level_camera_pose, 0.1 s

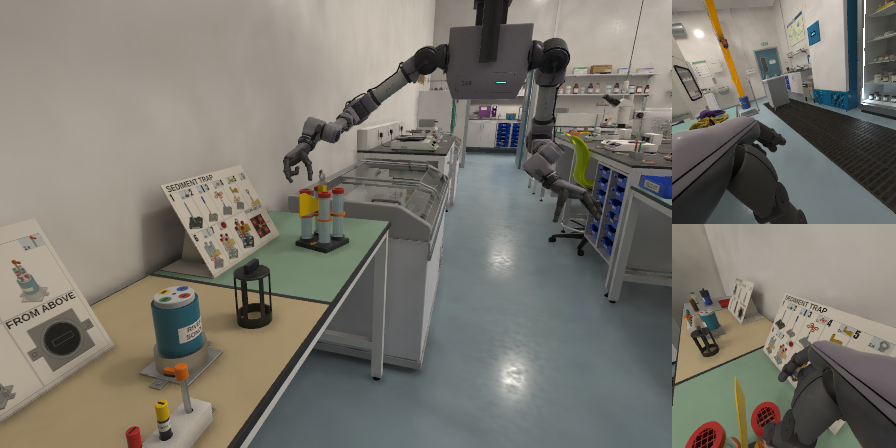R -125 246 1348, 26 82 -51, -94 9 -33, 35, tips 14 12 124, 24 80 126, 5 43 74, -11 40 66, -27 38 59. L 785 353 1236, -2 89 -46, -87 21 45, 96, tips 15 12 123, 26 -105 124, 5 -106 125, -16 -106 122, -40 -102 103. Base. Camera 1284, 0 29 96, 100 0 0
R469561587526582449406509467035t500500500i500500500m500500500r500500500l500500500 L696588559498589454413521545096t500500500i500500500m500500500r500500500l500500500 B500500500

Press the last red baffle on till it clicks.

R462551587526582449406509467044t501492500i501508500l500500499
